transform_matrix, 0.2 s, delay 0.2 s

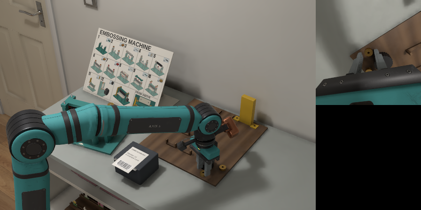R 449 -486 38, 0 0 -100, 66 75 0, 33. Base. Camera -660 -690 1117, 77 26 -58, 29 -96 -3
matrix: -0.751 0.661 -0.002 0.449 0.661 0.751 0.001 -0.486 0.002 0.000 -1.000 0.038; gripper: 0.033
base: 0.000 0.000 0.000

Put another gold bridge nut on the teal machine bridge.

matrix: -0.750 0.661 -0.002 0.448 0.661 0.750 0.001 -0.486 0.002 0.000 -1.000 0.024; gripper: 0.032
